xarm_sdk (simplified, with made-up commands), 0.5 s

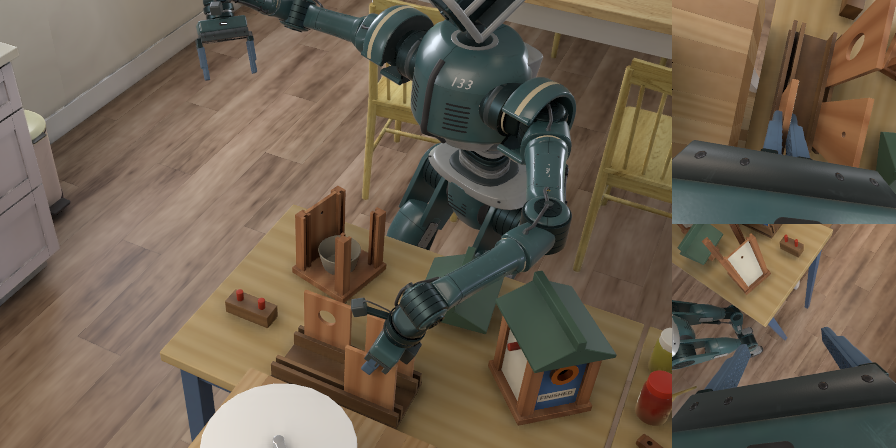R 405 -399 314, 20 55 -81, 94 -34 0, 100. L 618 362 137, 17 -38 -91, -91 -41 0, 7. Base. Camera 1306 1093 1304, -49 -59 -64, -78 63 1
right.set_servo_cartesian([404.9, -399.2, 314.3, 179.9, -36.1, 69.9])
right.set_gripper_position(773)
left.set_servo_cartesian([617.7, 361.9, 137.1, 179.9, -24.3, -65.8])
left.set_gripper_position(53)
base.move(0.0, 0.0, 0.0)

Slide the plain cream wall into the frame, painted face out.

right.set_servo_cartesian([405.0, -399.1, 314.4, 179.9, -36.1, 69.9])
left.set_servo_cartesian([617.8, 362.0, 183.7, 179.9, -24.3, -65.5])
left.set_gripper_position(2)
